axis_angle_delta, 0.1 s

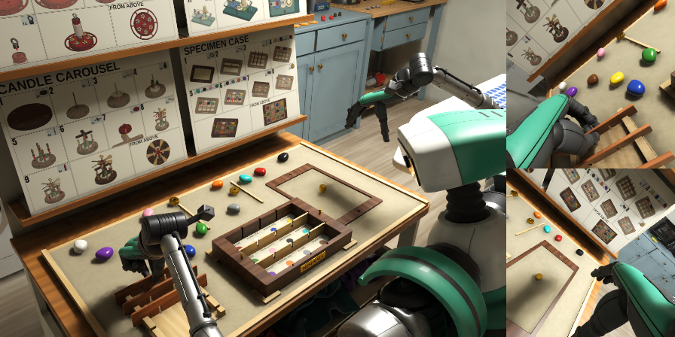R 497 -255 185, 2 1 -100, 100 1 2, 96, tips 15 -12 123, 21 106 124, 4 106 125, -13 107 122, -28 104 102. L 586 401 39, 0 -1 -100, -100 8 0, 0, tips 15 -39 124, 24 -53 126, 6 -54 125, -10 -40 64, -21 -39 58. Base. Camera -51 763 709, 60 -62 -50, -72 -70 1

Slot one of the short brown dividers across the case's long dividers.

right position: 0.0 0.0 0.0; thumb: 0.0 0.0 0.0; index: 0.0 0.0 0.0; middle: 0.0 0.0 0.0; ring: 0.0 0.0 0.0; little: 0.0 0.0 0.0
left position: 0.0 0.0 0.4; gripper: 0.0; thumb: 0.2 -1.5 -0.5; index: -0.2 0.8 -0.3; middle: -0.1 0.5 -0.3; ring: 0.0 0.0 -0.3; little: 0.1 0.0 -0.2
base: 0.0 0.0 0.0
